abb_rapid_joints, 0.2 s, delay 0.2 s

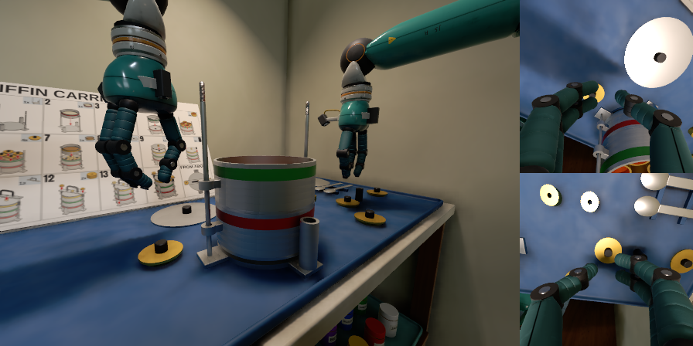R joints 109 90 -84 97 -77 85 -85, 508 -380 89, 0 1 -100, 43 -90 0, 21, tips 0 -19 145, 12 18 147, -12 19 146. L joints 129 43 -92 92 -70 80 28, 489 11 106, 0 0 -100, 70 -71 0, 20, tips 0 19 146, 12 -18 147, -12 -19 146. Torso joints 413. Base. Head -22 9. Camera 186 -34 151, 92 -36 -16, -37 -93 0
T_ROB_R: MoveAbsJ [109.1,89.6,-84.4,96.5,-76.5,84.5,-84.9], vmax, fine, tool0;
T_ROB_R: g_MoveTo 20.8;
T_ROB_R: Set_thumb [0.0,-19.4,145.4];
T_ROB_R: Set_index [11.5,18.2,146.9];
T_ROB_R: Set_middle [-11.5,18.7,146.2];
T_ROB_L: MoveAbsJ [129.0,42.9,-91.6,92.2,-70.0,80.1,28.1], vmax, fine, tool0;
T_ROB_L: g_MoveTo 20.4;
T_ROB_L: Set_thumb [0.0,19.3,145.8];
T_ROB_L: Set_index [11.5,-17.9,146.5];
T_ROB_L: Set_middle [-11.5,-18.5,146.4];
Set_torso [412.6];
Set_base [0.0,0.0,0.0];
Set_head [-21.5,9.1];

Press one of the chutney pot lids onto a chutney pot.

T_ROB_R: MoveAbsJ [107.7,89.4,-84.6,97.0,-77.3,82.9,-84.6], vmax, fine, tool0;
T_ROB_R: g_MoveTo 21.0;
T_ROB_R: Set_thumb [0.0,-19.5,145.4];
T_ROB_R: Set_index [11.5,18.2,146.8];
T_ROB_R: Set_middle [-11.5,18.8,146.1];
T_ROB_L: MoveAbsJ [129.0,42.9,-91.6,92.1,-70.0,80.1,28.0], vmax, fine, tool0;
T_ROB_L: g_MoveTo 20.8;
T_ROB_L: Set_thumb [0.0,19.6,145.9];
T_ROB_L: Set_index [11.5,-18.2,146.6];
T_ROB_L: Set_middle [-11.5,-18.7,146.4];
Set_base [0.1,-0.2,0.0];
